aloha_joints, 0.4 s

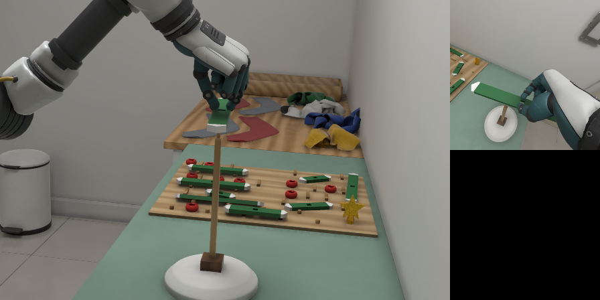R joints 59 36 81 39 -97 21, 606 -447 325, 11 33 -94, 95 -31 0, 2, tips 15 35 123, 16 59 125, 7 45 63, -10 43 56, -22 42 51. Torso joints 304. Base. Camera 402 -1368 513, 22 94 -27, 98 -21 5
[1.034, 0.627, 1.410, 0.680, -1.693, 0.371, 0.02, 0.015, 0.035, 0.123, 0.016, 0.059, 0.125, 0.007, 0.045, 0.063, -0.010, 0.043, 0.056, -0.022, 0.042, 0.051, 0.304, 0.000, 0.000, 0.000]

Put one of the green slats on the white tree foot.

[1.031, 0.635, 1.408, 0.689, -1.691, 0.369, 0.00, 0.016, 0.041, 0.122, 0.017, 0.054, 0.123, 0.007, 0.045, 0.064, -0.010, 0.043, 0.056, -0.021, 0.041, 0.051, 0.304, 0.001, 0.001, 0.002]
